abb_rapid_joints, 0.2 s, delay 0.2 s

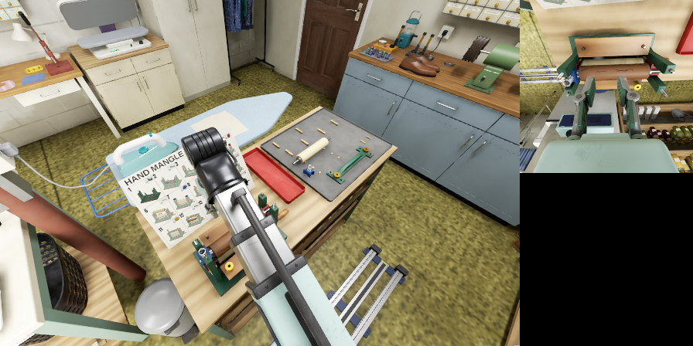R joints -83 110 59 59 0 -110 -8, 120 538 256, 1 0 -100, 100 2 1, 37. Torso joints 642. Base. Head 50 50. Camera 4 229 778, 41 49 -77, 77 -64 0
MoveAbsJ [-82.7,110.3,59.4,59.4,-0.4,-110.5,-8.4], vmax, fine, tool0;
g_MoveTo 37.4;
Set_torso [642.4];
Set_base [0.0,0.0,0.0];
Set_head [50.1,50.1];

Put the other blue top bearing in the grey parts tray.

MoveAbsJ [-92.2,110.3,51.0,51.0,0.1,-110.6,1.2], vmax, fine, tool0;
